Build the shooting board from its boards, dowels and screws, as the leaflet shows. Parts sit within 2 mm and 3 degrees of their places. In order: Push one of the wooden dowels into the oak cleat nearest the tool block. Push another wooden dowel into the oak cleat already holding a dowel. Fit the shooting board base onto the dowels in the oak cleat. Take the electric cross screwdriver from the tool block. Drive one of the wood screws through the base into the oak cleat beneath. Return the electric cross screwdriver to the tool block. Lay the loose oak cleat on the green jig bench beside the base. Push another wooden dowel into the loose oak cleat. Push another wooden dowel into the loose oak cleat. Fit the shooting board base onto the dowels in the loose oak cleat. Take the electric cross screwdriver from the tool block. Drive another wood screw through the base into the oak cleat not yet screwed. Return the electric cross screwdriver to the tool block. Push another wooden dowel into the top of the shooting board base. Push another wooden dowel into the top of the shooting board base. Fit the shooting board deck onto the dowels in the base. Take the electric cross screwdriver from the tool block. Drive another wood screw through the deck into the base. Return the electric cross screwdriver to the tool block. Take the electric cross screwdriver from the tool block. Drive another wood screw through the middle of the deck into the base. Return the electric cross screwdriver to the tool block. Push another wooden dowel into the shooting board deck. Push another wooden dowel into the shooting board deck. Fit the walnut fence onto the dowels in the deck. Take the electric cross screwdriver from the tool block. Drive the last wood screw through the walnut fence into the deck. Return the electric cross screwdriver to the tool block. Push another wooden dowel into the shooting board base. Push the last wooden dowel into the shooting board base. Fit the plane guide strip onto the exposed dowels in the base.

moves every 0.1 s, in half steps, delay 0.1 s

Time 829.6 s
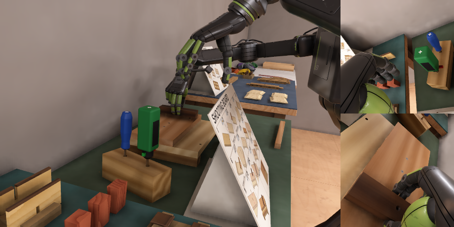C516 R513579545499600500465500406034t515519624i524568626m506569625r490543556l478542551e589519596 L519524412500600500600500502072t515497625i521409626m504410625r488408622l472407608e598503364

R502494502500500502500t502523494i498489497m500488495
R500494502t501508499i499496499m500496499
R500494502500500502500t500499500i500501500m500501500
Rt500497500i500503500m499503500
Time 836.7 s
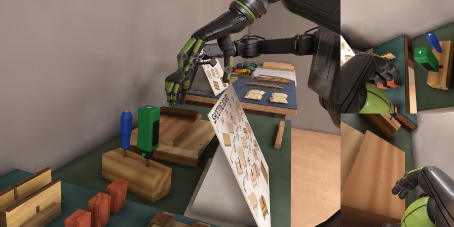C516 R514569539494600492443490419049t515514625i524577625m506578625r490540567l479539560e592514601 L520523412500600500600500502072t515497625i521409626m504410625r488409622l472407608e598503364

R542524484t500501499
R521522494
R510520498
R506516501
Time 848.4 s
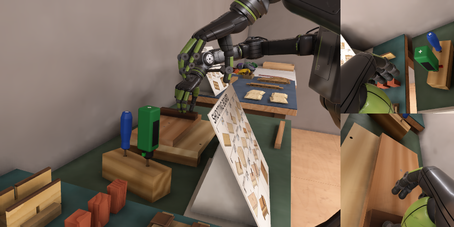C516 R522575536494600492442490419046t515516624i524577625m506578625r490540567l479539560e596515604 L520524412500600500600500502072t515497625i521409626m504410625r488409622l472407608e597503364

R509548504498498498500
R507548505
Rt501498502
hold
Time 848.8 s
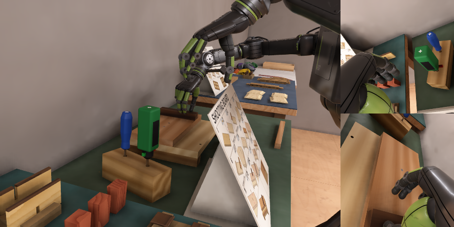C516 R522575536495600493443491419046t514517623i524577625m506578625r490540567l479539560e596515604 L521524412500600500600500502072t515497625i521409626m504410625r488409622l472407608e597503364

Rt501497502
Rt501497502
hold
R507544505 L495496505t500498500i500503500m500504500r500504500l500503501
R507526503 L493480505500502500500
R508504509498502500500t502496501 L485468509500506500500
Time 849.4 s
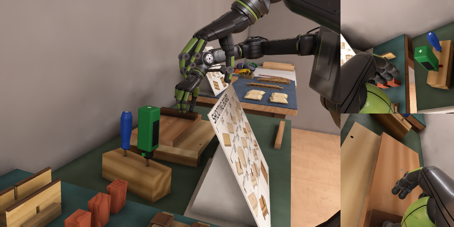C516 R522575536495600493443492419046t515517625i524577625m506578625r490540567l479539560e596515604 L521523412500600500600500502071t515497625i521410626m504411625r488409622l472408608e597503364

R519478535498518500500 L456494527500526498500t500498500i500502500l500501500
R537454564498536500500e561456553 L429530544500548498500t500496500i500501500m500502500
R552460590498550500500t499500499 L420550552500558500500t501480499i500510500m500506500
R563482604500558498500t499502499 L420552550500560502500t500495500i500503500m500501500
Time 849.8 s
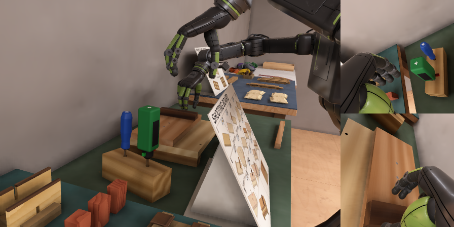C516 R525571543496600494432493427049t516514625i524577625m506578625r490540567l479539560e602510610 L511524417501600500598499483065t515494625i521413626m504414625r488412622l472411609e589504368

R566496611499562496500t499502499 L423552545500556502500t500505500i500498500m500497500
R564498610499562496500 L432548540498546502500t500510500m500496500
R564500612501562496500 L451538530498534502500
R562498612501562496500 L471528518500520502500
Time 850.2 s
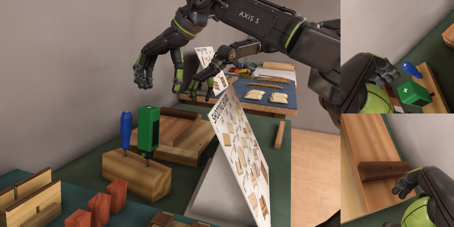C516 R540569569496600496405495469047t515516624i524577625m506578625r490540567l479539560e630507623 L493536427501600499582499443063t515492625i521414626m504414625r488412622l472411609e574510380

R564498612501562496500 L489514506
R564498608501562494500 L500502500500502502500
R558498601501558496500
R552500588501550496500
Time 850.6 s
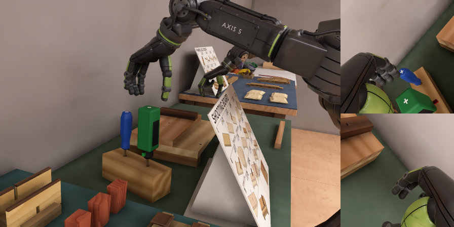C516 R552568591498600498400498509047t515516624i524577625m506578625r490540567l479539560e645506625 L490539429501600500578499438064t515493625i521413626m504414625r488412622l472411609e572511381

R537500566501538496500
R525498544502524498500
R512498522502512498500
hold
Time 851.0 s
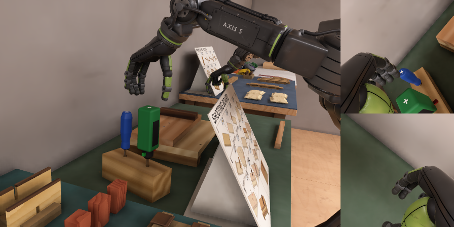C516 R560569606499600499407500537047t515516624i524577625m506578625r490540567l479539560e654505625 L490539429501600500578499438064t515493625i521413626m504414625r488412622l472411609e572511381

hold
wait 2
R502498498
R501498496 L502498498
hold
